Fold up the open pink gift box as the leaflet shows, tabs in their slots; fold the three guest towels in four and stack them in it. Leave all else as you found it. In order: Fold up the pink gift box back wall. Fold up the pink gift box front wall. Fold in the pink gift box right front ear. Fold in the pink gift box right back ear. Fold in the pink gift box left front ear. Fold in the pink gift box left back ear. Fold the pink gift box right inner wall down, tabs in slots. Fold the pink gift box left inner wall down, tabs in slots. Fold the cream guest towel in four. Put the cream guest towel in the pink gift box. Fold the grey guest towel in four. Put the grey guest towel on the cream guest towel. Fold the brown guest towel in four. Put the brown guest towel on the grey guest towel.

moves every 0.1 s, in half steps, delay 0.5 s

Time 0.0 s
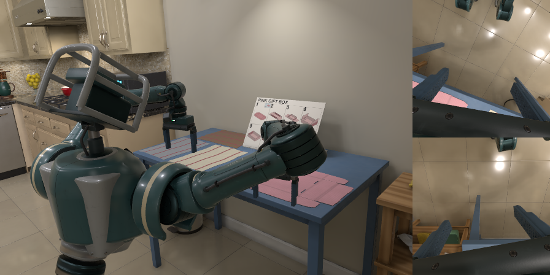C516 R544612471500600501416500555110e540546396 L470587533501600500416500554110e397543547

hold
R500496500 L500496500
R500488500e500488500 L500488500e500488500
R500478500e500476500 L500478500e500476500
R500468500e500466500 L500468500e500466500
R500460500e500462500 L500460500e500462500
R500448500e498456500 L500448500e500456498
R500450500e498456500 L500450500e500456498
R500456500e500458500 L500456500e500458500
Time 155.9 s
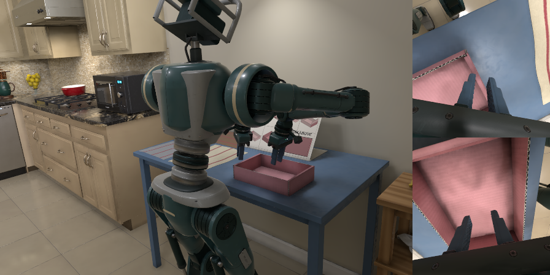C516 R564616561487598514428500431038e609545491 L528617586493598517497483599024e483542629

R484500455493500495500 L482498485494534501500
R486500456493500495503 L484498484492534501504
R486500454493500493500 L484498484492534501500
R484500453493500493500 L482498485492534499503
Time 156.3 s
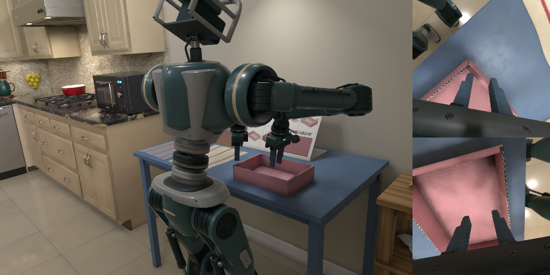C516 R561616551492599509428501431038e610543489 L525617582497599512523489597031e480541630

R484500455493500493500 L482498483492534499500
R485500458493500495500 L482498483492534501504e492492503
R491500475494500497500 L482498483492534501500e494486503
R497500492 L484498486494532501500e494492503
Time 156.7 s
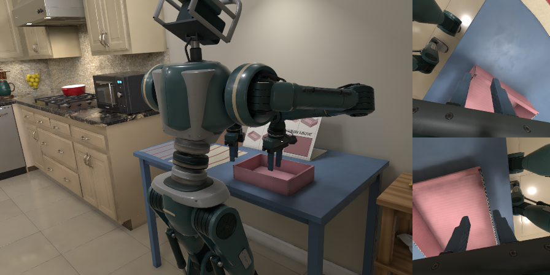C516 R558615542496600505428500431041e610542487 L521616579498600508544494590035e477541631

L489498490496520499500
R500500500
hold
hold
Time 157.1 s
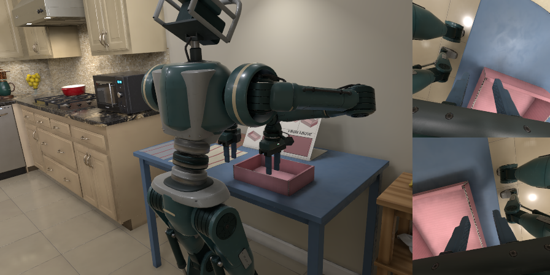C516 R556615534500600500428500431041e610543486 L518616576500600502565498576042e475539632

hold
B500503500
B500506500
B501510500
B502513500
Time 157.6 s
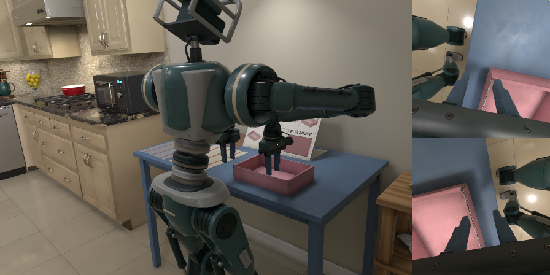C516 R555615534500600500428500431041e610543486 L516616575500600500572499569042e474539632

B502516500
B502519500
B502522500
B502525500
B503527500
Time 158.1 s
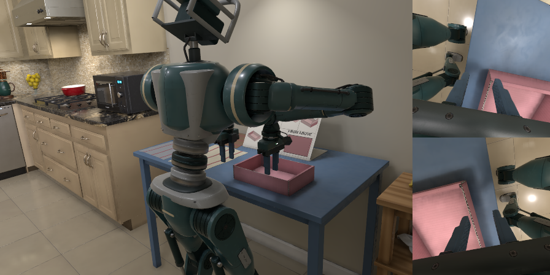C516 R553615537500600500428500431041e608543489 L514616578500600500572499570042e472539635

B503529500
B503531500
B504533500
B504535500
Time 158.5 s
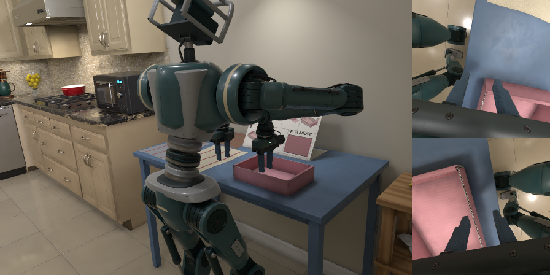C516 R548615543500600500428500431041e602543496 L509616584500600500572499570042e466539642

B504537500
B504538500
B504539501
B504539501
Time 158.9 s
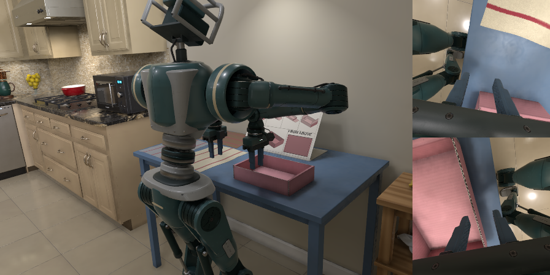C516 R540615553500600500428500431041e594543507 L501616594500600500572499570042e458539653

B504539500
B504539500
B504540500
B504539500
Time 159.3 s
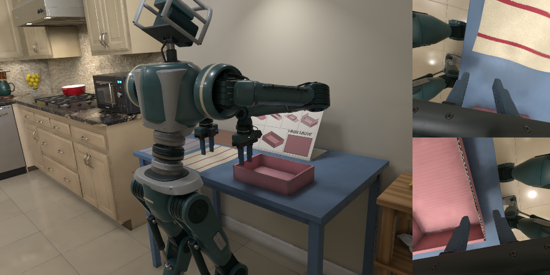C516 R530615566500600500428500431041e584543520 L491616607500600500572499570042e448539666

B504538500
B504537500
B504537500
B504535500
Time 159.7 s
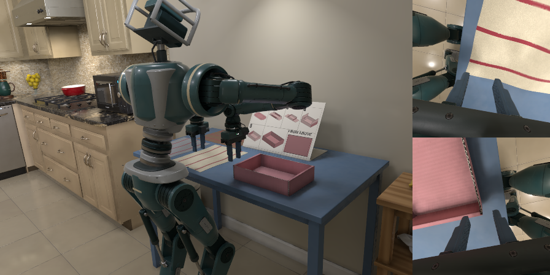C516 R520615580500600500428500431041e573543534 L481616620500600500572499570042e437539680

B504533500
B503531500
B503529500
B503526500
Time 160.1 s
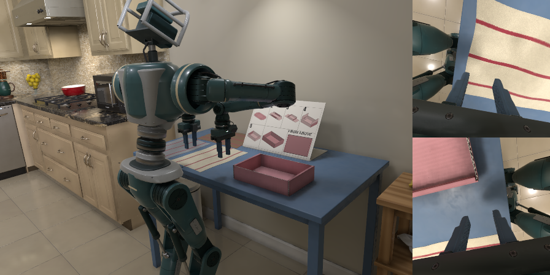C516 R508615594500600500428500431041e563543546 L469616635500600500572499570042e427539692

B503523500
B502521500
B502518500
B501515500
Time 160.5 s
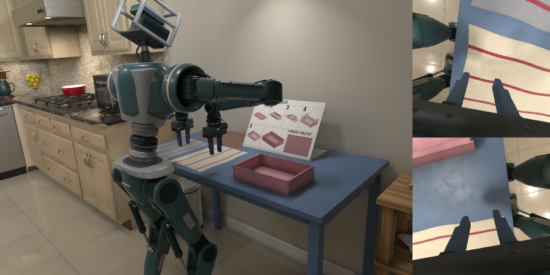C516 R501615604500600500428500431041e555543557 L462616645500600500572500570042e419539703

B501512500
B501509500
B501505500
hold
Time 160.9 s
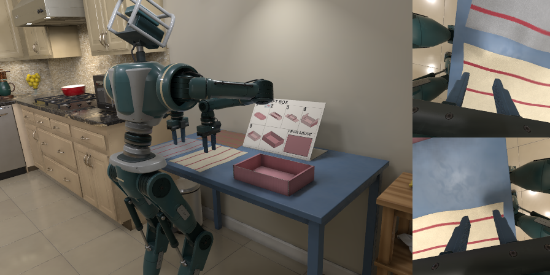C516 R494615613500600500428500431041e549543565 L455616653500600500572499570042e413539711

hold
hold
hold
hold
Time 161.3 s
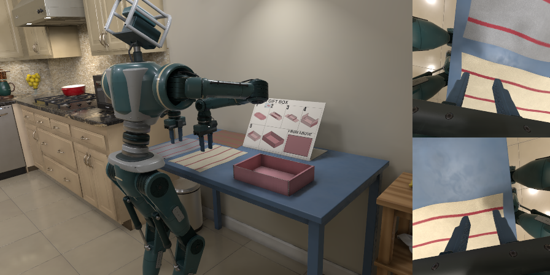C516 R492615616500600500428500431041e547543568 L453616656500600500572499570042e410539714

R493520495 L495520495
R487538490 L489540490500500500497
R483546488 L487548488
R483546490500500500497 L489548489
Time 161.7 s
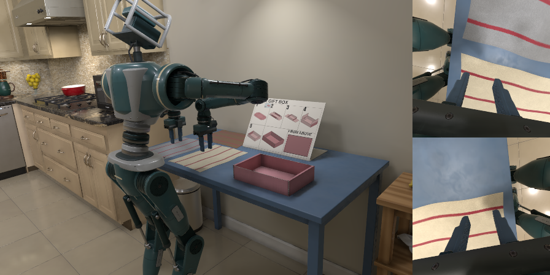C516 R492615616500600500428500431041e547543568 L453616656500600500572499570042e410539714

R483548490 L487548488
R485546488 L487546488500502500497
R485546488 L487546488
R485544490 L489546489
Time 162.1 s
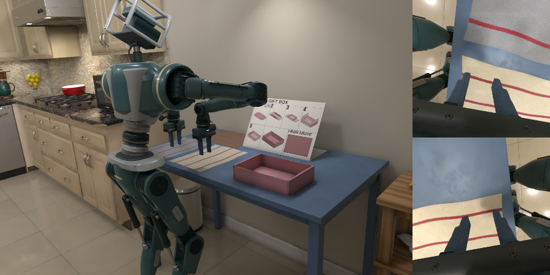C516 R490622614500600500428500431041e546547568 L451622655500600500572500570039e411543713

R491532493 L493534493
R496520497 L498520500
R500514500 L500514500
R500512500 L500512500
